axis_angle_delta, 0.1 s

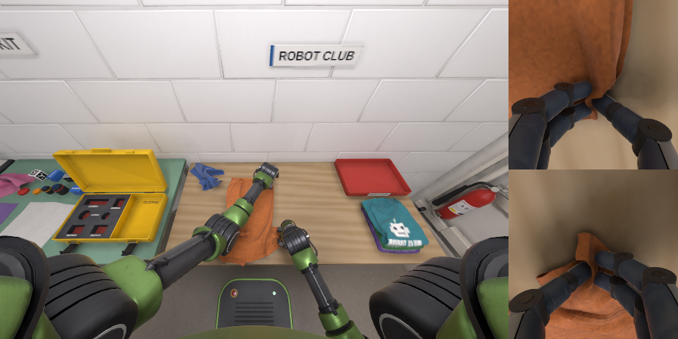R 340 -129 20, 0 11 -99, -99 13 1, 1, tips 0 -10 146, 12 10 147, -12 6 148. L 644 -91 20, 3 -2 -100, 94 -33 3, 0, tips 0 7 147, 12 -9 147, -12 -8 148. Base. Head 0 52. Camera 106 -1 856, 62 0 -79, 0 -100 0

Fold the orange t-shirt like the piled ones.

right position: 0.0 0.0 -0.2; rotation: 0.26 0.94 -0.22 0.2; gripper: 0.0; thumb: 0.0 0.0 0.0; index: 0.0 -0.7 0.0; middle: 0.0 -0.6 -0.1
left position: -0.2 0.1 -0.5; rotation: 0.46 0.88 0.04 0.3; thumb: 0.0 0.0 -0.2; index: 0.0 0.7 -0.1; middle: 0.0 0.5 -0.1
base: 0.0 0.0 0.0
head: 0.0 0.1
